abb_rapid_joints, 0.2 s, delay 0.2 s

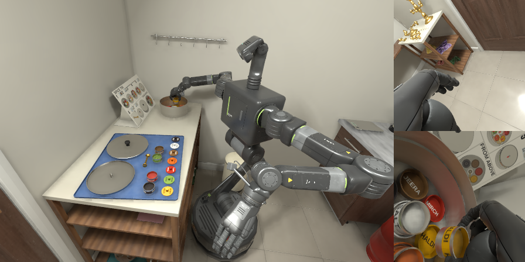R joints 100 128 -109 101 50 -46 12, 141 -752 83, -21 -36 -91, 86 -51 0, 31, tips 15 15 124, 16 78 125, 6 45 62, -10 43 56, -22 42 51. L joints 81 97 -80 124 62 -65 53, 377 452 168, 0 0 -100, -94 -34 0, 96, tips 15 12 123, 21 -106 124, 4 -106 125, -13 -107 122, -28 -104 102. Torso joints 328. Base. Camera 620 681 747, -37 -75 -55, -91 41 5
T_ROB_R: MoveAbsJ [99.8,128.5,-108.5,100.9,50.2,-46.1,11.7], vmax, fine, tool0;
T_ROB_R: g_MoveTo 30.8;
T_ROB_R: Set_thumb [14.8,15.3,124.2];
T_ROB_R: Set_index [15.8,77.5,125.4];
T_ROB_R: Set_middle [6.4,44.8,62.5];
T_ROB_R: Set_ring [-10.1,42.6,56.0];
T_ROB_R: Set_little [-21.7,41.7,51.1];
T_ROB_L: MoveAbsJ [81.4,96.8,-80.4,123.7,62.3,-65.0,53.4], vmax, fine, tool0;
T_ROB_L: g_MoveTo 96.0;
T_ROB_L: Set_thumb [15.1,12.0,123.1];
T_ROB_L: Set_index [21.1,-105.7,124.2];
T_ROB_L: Set_middle [4.0,-106.2,125.3];
T_ROB_L: Set_ring [-12.5,-106.9,121.6];
T_ROB_L: Set_little [-28.1,-104.4,102.2];
Set_torso [328.4];
Set_base [0.0,0.0,0.0];

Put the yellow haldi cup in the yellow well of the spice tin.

T_ROB_R: MoveAbsJ [102.8,127.3,-117.6,98.0,44.1,-40.7,16.7], vmax, fine, tool0;
T_ROB_R: g_MoveTo 15.5;
T_ROB_R: Set_thumb [17.8,37.3,120.2];
T_ROB_R: Set_index [17.6,56.9,121.5];
T_ROB_R: Set_ring [-10.6,42.2,56.5];
T_ROB_R: Set_little [-21.2,41.2,51.8];
